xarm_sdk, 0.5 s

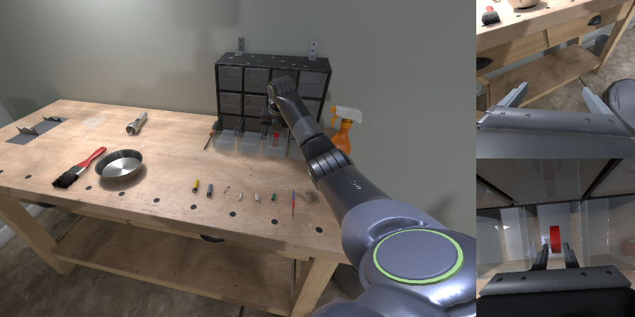R 647 -545 953, 18 -18 -97, -71 -70 0, 29. L 607 328 842, 28 -77 -57, -96 -23 -16, 110. Camera 129 -47 1409, 66 -42 -62, -54 -84 0
right.set_servo_cartesian([646.9, -544.6, 953.0, 179.9, -15.0, -45.3])
right.set_gripper_position(221)
left.set_servo_cartesian([607.3, 328.4, 841.7, -164.7, -53.9, -88.9])
left.set_gripper_position(850)

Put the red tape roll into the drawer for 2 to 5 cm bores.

right.set_servo_cartesian([625.2, -527.0, 1046.1, 184.1, -22.2, -45.9])
right.set_gripper_position(322)
left.set_servo_cartesian([607.2, 328.8, 841.5, -164.6, -53.9, -88.9])
